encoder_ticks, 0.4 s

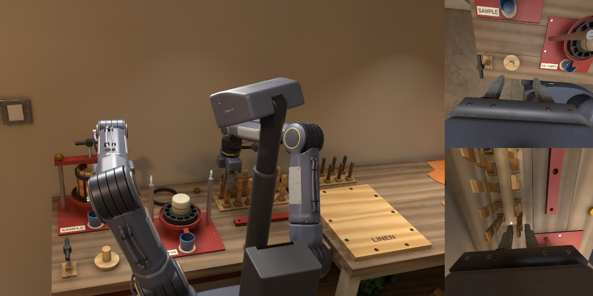R joints -20 34 -6 78 -17 74 111, 522 -130 106, 0 0 -100, -100 0 0, 24. L joints 6 -7 10 101 -19 88 5, 331 285 212, 0 0 -100, -1 -100 0, 62. Torso joints 430. Base. Camera -809 387 988, 83 -30 -46, -31 -95 7
1821,2439,1985,2934,1854,2889,3311,24,2115,1970,2163,3194,1835,3047,2099,62,430,0,0,2048

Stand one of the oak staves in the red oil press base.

1821,2439,1985,2932,1854,2891,3311,0,2115,1970,2163,3193,1835,3047,2099,62,430,0,0,2048
